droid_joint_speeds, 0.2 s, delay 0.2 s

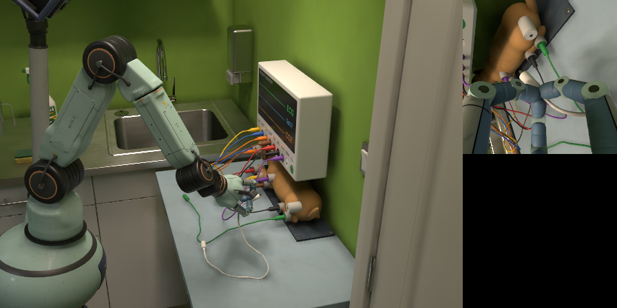R joints 28 18 126 -83 -45 -125, 497 -83 137, 68 39 -62, -65 -6 -76, 1, tips 0 -7 130, 8 3 133, -9 3 133. Torso joints 282. Camera 130 -1302 887, 23 88 -43, 97 -25 -1

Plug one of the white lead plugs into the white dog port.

[-0.23, 0.28, -0.06, 0.55, 0.14, 0.12, 1.00, 0.000, 0.000, 0.000, 0.000, 0.000, 0.000, 0.000, 0.000, 0.000, 0.000]
